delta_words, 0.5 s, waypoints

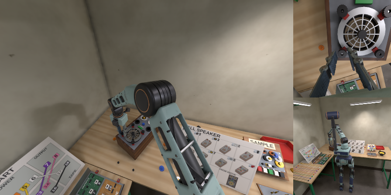R -179 622 447, 0 100 0, 92 0 -39, 33. Base. Head 17 35. Camera 1575, 0 57 82, 100 0 0

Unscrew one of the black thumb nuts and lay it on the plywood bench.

R up 1 cw 61 B500500500
